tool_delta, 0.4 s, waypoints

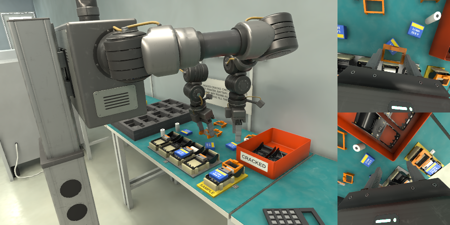R 238 427 866, 0 100 0, -11 0 -99, 68. L 136 460 991, 25 96 15, 54 -1 -84, 61. Base. Camera 553, -3 34 94, 100 8 0

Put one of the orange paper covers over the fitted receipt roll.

R502410527500500450500 L423506489502498495490
